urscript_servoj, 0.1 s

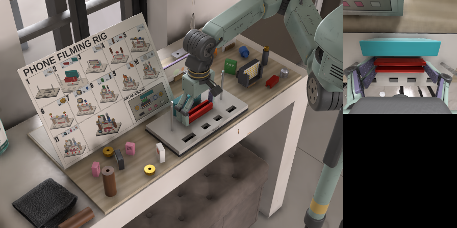R joints 36 102 -85 130 -77 86 -88, 540 181 45, 0 -1 -100, 4 -100 1, 109. Torso joints 613. Base. Camera -235 953 1039, 56 -48 -68, -65 -76 0
servoj([0.6264, 1.7875, -1.4910, 2.2661, -1.3520, 1.5036, -1.5374])
rq_move(22)
set_torso([0.613])
set_base([0.000, 0.000, 0.0000])

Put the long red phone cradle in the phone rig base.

servoj([0.6253, 1.7842, -1.4986, 2.2675, -1.3593, 1.4999, -1.5360])
rq_move(0)
